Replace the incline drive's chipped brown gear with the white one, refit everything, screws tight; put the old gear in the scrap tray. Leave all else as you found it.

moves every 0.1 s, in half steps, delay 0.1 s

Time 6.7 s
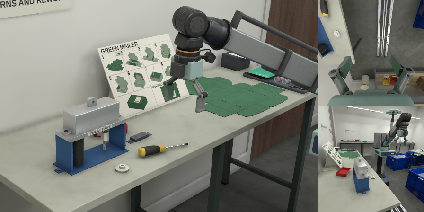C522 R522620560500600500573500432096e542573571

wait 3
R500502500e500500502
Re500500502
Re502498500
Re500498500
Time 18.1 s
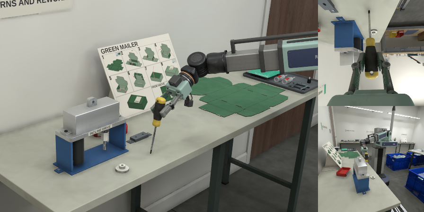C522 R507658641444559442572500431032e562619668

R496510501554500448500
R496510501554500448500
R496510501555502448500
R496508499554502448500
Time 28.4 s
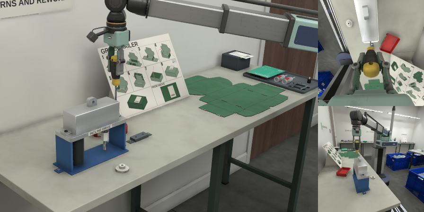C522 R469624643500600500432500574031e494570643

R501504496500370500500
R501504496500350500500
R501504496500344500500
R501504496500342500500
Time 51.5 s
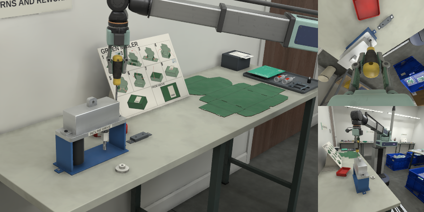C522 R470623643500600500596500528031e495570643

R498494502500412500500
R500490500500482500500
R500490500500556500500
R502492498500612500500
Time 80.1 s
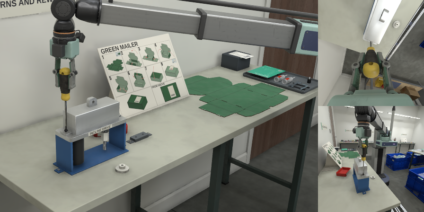C522 R434624605500600499598500479031e459570609

R498506502500342500500
R498504502500348500500
R498498502500388500500
R498492500500444500500
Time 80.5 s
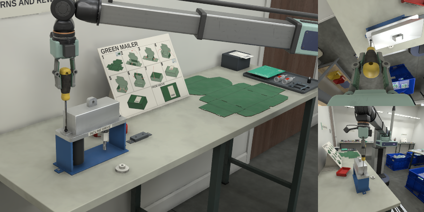C522 R434623605500600500580500560031e459569609

R500490500502522500500
R502490500502586500500
R502494498500630500500
R502498498500648500500
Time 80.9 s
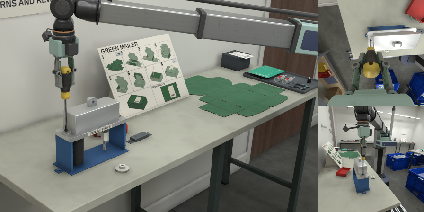C522 R434622605500600500575500566031e459568609

R500498498500654500500
R500498498500656500500
R500500498500656500500
R500500498500656500500
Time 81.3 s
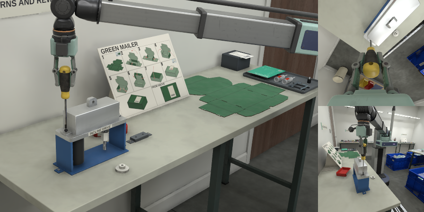C522 R434622605500600500599500489031e459568608

R500500498500656500500
R500500498500656500500
R498500498500658500500
R498500500500658500500
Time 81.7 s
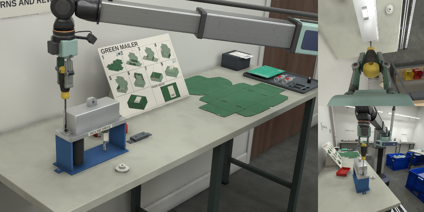C522 R434622605500600500556500417031e459568608

R498500500500656500500
R498500500500656500500
R498498500500656500500
R498498500500658500500
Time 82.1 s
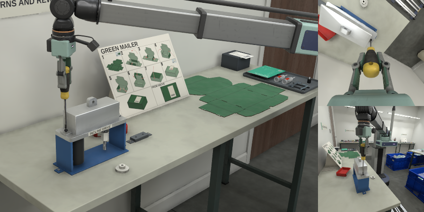C522 R434622605500600500473500404031e458568608

R498498500500658500500
R500500502500656500500
R500500502500656500500
R500500502500656500500
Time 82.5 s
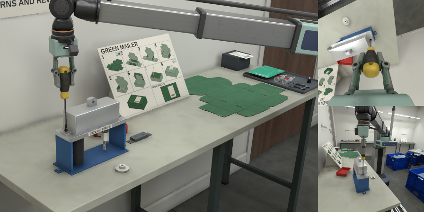C522 R434622604500600500409500459031e458568608

R500500502500656500500
R500500502500648500500
R500508502500608500500
R500514500500554500500
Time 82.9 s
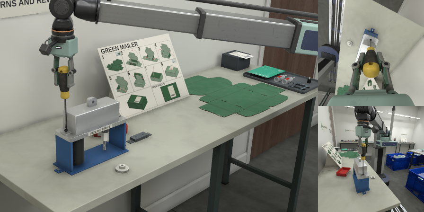C522 R434622605500600500409500542031e458568608

R500514500500478500500
R500508498500414500500
R500506498500370500500
R500506498502350500500
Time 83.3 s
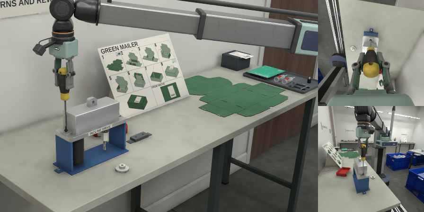C522 R434623605500600500413500549031e458569609

R500506498500344500500
R500506500500342500500
R500506500500340500500
R502506500500340500500
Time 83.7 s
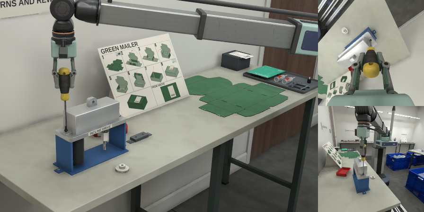C522 R434623604500600500405500469031e458569608

R502506500502340500500
R502506500502342500500
R502506500502342500500
R500506502502342500500
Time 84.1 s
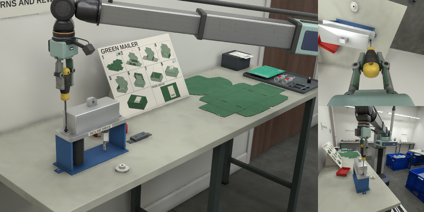C522 R434623604500600499463499407031e459569608

R500506502502340500500
R499506504502340500500
R499506504502340500500
R499506504502342500500
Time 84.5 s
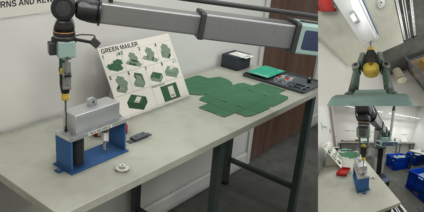C522 R434623605500600499547500412031e459569608

R499506504502342500500
R497506504502340500500
R497506504502340500500
R498506502502340500500
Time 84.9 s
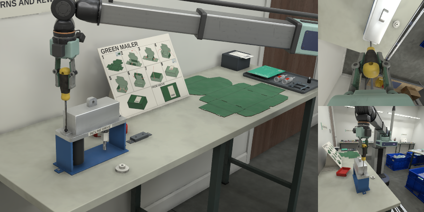C522 R434623605500600499598500479031e459569609

R498506502500342500500
R498506502500350500500
R498506502500390500500
R498506500500436500500
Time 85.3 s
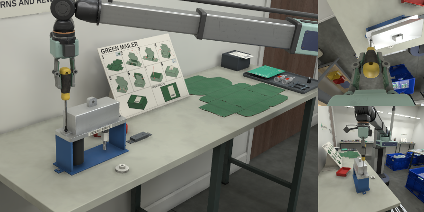C522 R434623605500600500580500560031e458569609

hold
hold
R500506500
hold
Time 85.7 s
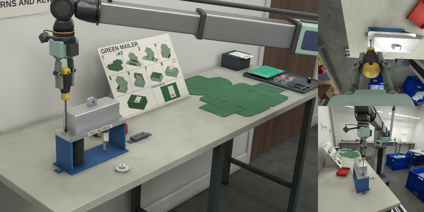C522 R434623605500600500561500579031e458569609

R500502500
R500494500
R500490500500524500500
R500490500500570500500
R502492500500614500500
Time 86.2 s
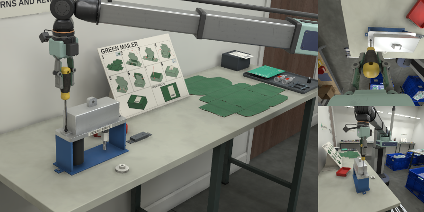C522 R434623605500600500565500576031e458569609

R502498500500642500500
R502500498500652500500
R500500498500656500500
R500500498500656500500
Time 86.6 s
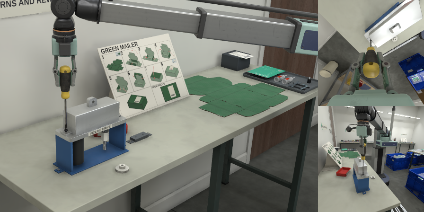C522 R434622605500600500599500510031e459568609

R500500498500656498500
R500500498500656498500
R500498498500656500500
R498498498500656500500
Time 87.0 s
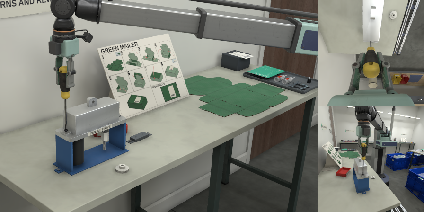C522 R434622605500600500572500431031e459568608

R498498498500658500500
R498500498500658500500
R498500500500658500500
R498500500500656500500
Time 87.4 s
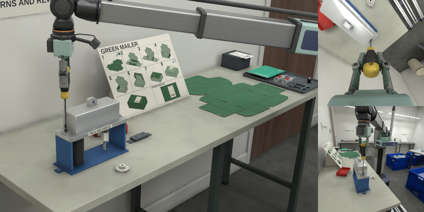C522 R434622604500600500494500400031e459568608

R498500500500656500500
R498500500500656500500
R500500502500656500500
R500500502500656500500
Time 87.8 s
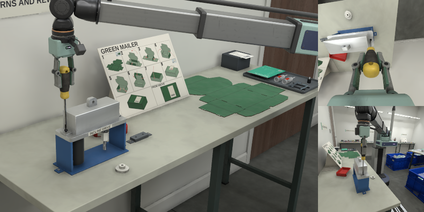C522 R434622604500600500420500440031e458568608

R500498502500656500500
R500498502500658500500
R500498502500658500500
R500504502500632500500
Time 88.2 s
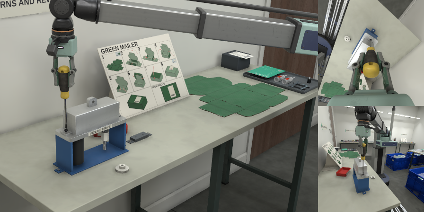C522 R434622605500600500403500523031e458568608

R500512502500584500500
R500514500500514500500
R500512498500442500500
R500506498500388500500
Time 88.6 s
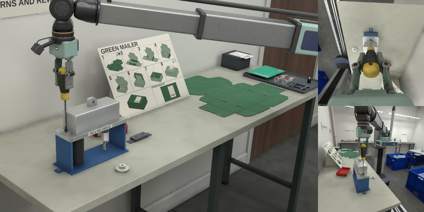C522 R434623605500600500420500560031e458569609

R500506498500358500500
R500506498500346500500
R500506498500342500500
R500506498502342500500
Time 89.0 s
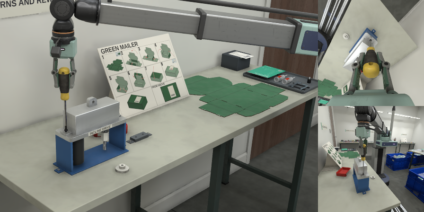C522 R434623605500600500401500490031e458569608

R500506500502342500500
R502506500502342500500
R502506502500340500500
R502506502500340500500
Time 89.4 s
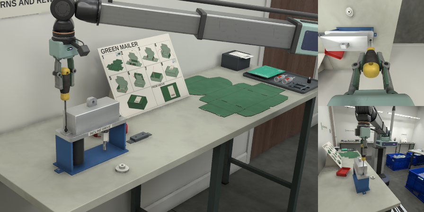C522 R434623604500600500444499417031e459569608

R500506502502340500500
R500506502502342500500
R500506502502342500500
R500506502502342500500
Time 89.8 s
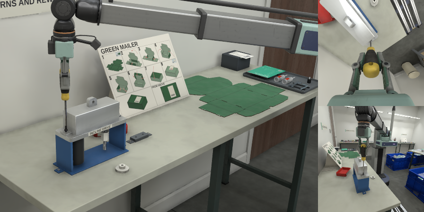C522 R434623605500600499527499404031e459569608

R500506502502342500500
R500506502502342500500
R499506504502340500500
R497506504502340500500
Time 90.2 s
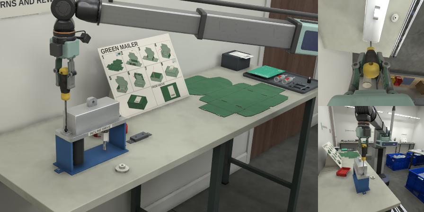C522 R434623605500600499591500458031e459569609

R497506504502340500500
R498506502502342500500
R498506502500342500500
R498502502500368500500
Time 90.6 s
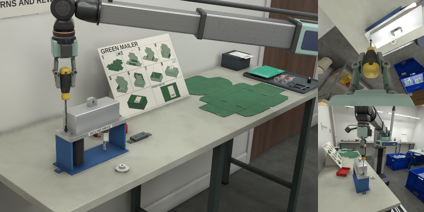C522 R434623605500600500590500543031e459569609

R498494502500414500500
R500490500500482500500
R500490500502556500500
R502492500502610500500
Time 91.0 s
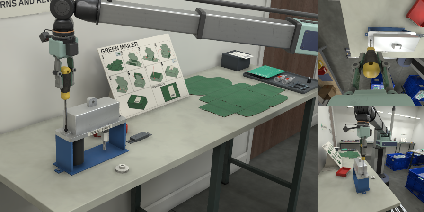C522 R434623605500600500566500575031e458569609

R502498498500642500500
R502500498500652500500
R502500498500656500500
R500500498500656500500
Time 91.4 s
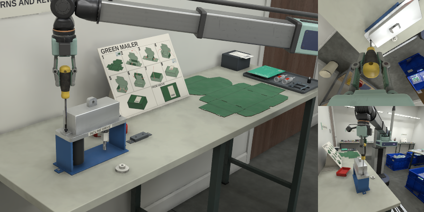C522 R434622605500600500599500510031e459568609

R500500498500656500500
R500498498500656500500
R500498498500656500500
R498498498500656500500
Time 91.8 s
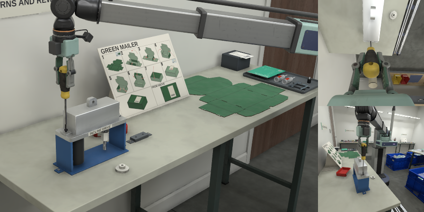C522 R434622605500600500572500431031e459568608

R498500498500656500500
R498500498500658500500
R498500500500658500500
R498500500500658500500
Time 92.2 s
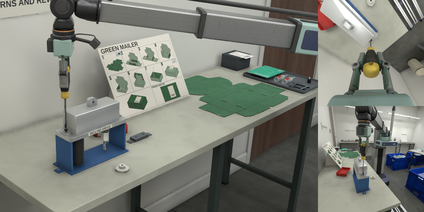C522 R434622604500600500494500400031e459568608

R498500500500656500500
R498500500500656500500
R498500502500656500500
R500498502500656500500
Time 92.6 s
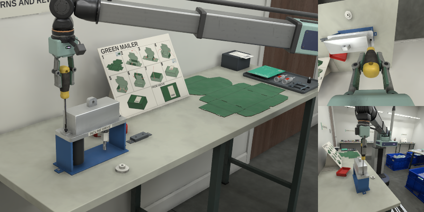C522 R434622604500600500420500440031e458568608

R500498502500656500500
R500498502500656500500
R500500502500658500500
R500504502500632500500
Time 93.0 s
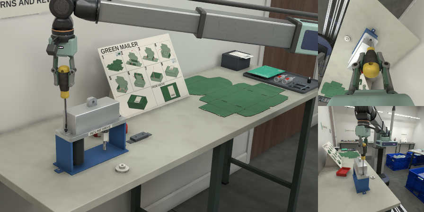C522 R434622605500600500403500522031e458568608

R500512502500586500500
R500514500
hold
R500506500
